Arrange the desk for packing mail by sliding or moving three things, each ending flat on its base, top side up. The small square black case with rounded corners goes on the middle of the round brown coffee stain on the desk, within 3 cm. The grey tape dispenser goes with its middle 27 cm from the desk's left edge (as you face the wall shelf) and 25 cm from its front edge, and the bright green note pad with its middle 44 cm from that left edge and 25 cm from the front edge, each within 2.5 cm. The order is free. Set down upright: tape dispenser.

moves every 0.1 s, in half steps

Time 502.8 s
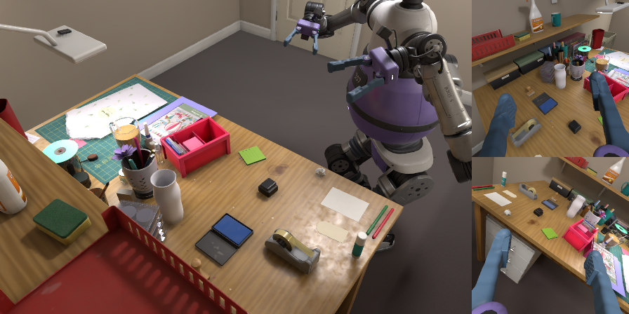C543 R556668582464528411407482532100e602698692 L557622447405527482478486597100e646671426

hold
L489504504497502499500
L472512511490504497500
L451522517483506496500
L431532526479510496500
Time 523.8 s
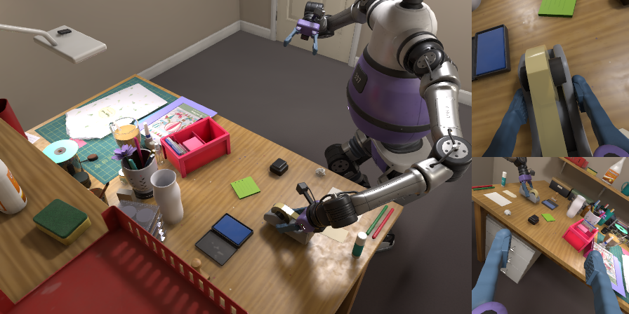C543 R556668582464528411407482532100e602698692 L529724425449574544565500576057e631669426

L504504587
L501512568
L502518542
L501518519
L500510506
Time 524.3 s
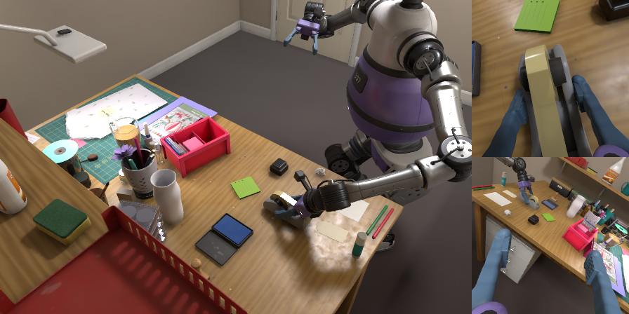C543 R556668582464528411407482532100e602698692 L530729439449573545565500576057e635668426

L501506502500500500531
L500502500
hold
L502502499500500500500
hold
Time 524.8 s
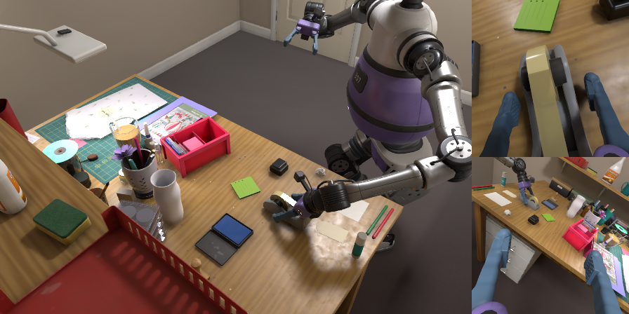C543 R556668582464528411407482532100e602698692 L530729439449573545565500576088e635668426

hold
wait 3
L500502500
hold
L500502500
hold
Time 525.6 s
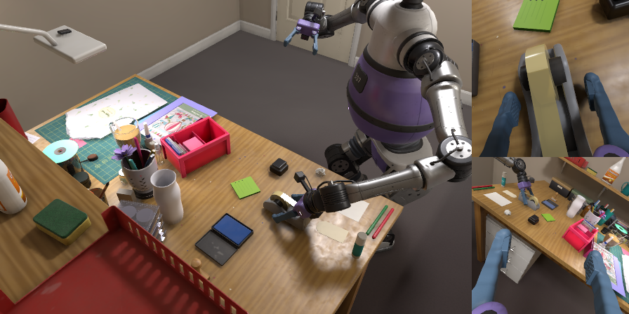C543 R556668582464528411407482532100e602698692 L530729439449573545565500576088e635669426

hold
L500484500
L503466501
L508444503
L517430510500500500505
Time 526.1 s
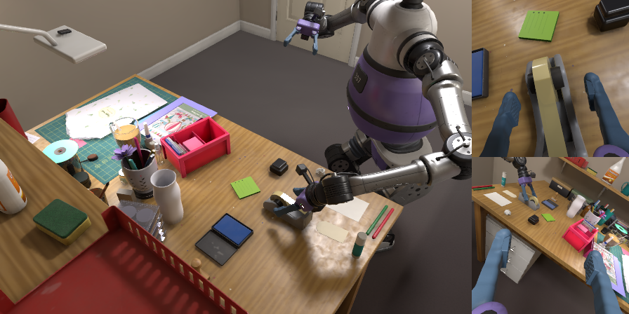C543 R556668582464528411407482532100e602698692 L531720439448573544565500576088e637665425

L531426518
L543428526500498500507
L551432531499490498500
L554436532499484496500
L551442531499482496500
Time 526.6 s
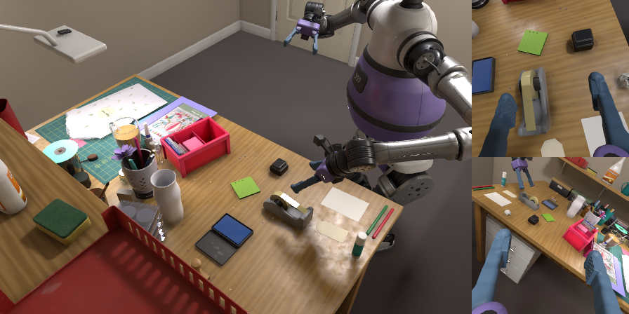C543 R556668582464528411407482532100e602698692 L544701447446575538558501582098e651647423

L545450527499482498500e549442510
L534462521501486497500
L522474513501492497500
L511488506
hold
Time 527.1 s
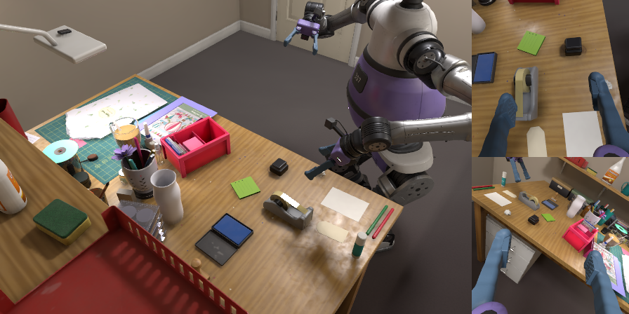C543 R556668582464528411407482532100e602698692 L551693451444576533550500587098e661636425

hold
hold
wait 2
L498498501
hold
hold
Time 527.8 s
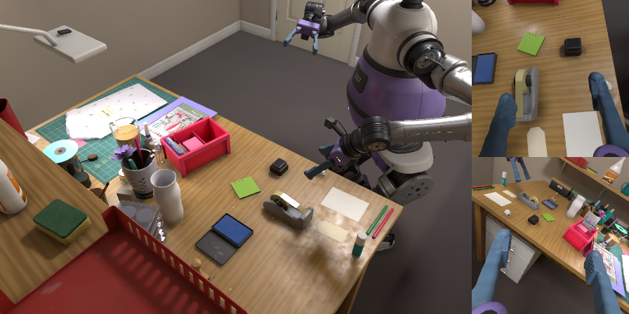C543 R556668582464528411407482532100e602698692 L551693451444576533550500586098e661636425

hold
hold
hold
hold
hold
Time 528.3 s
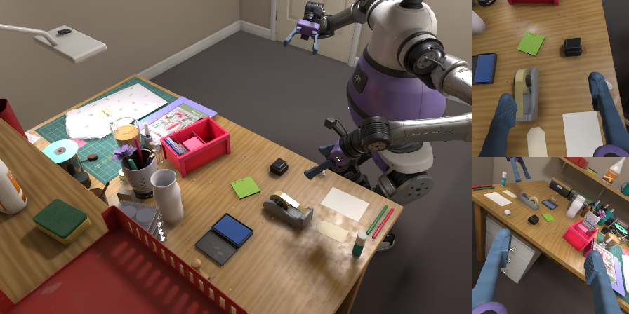C543 R556668582464528411407482532100e602698692 L551693451444576533550500586098e661636425

hold
hold
hold
hold
hold
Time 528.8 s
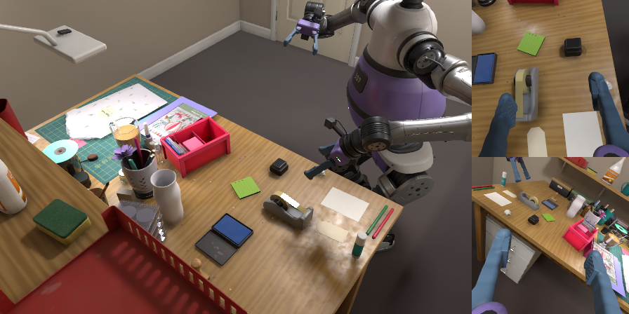C543 R556668582464528411407482532100e602698692 L551693451444576533550500586098e661636425

done
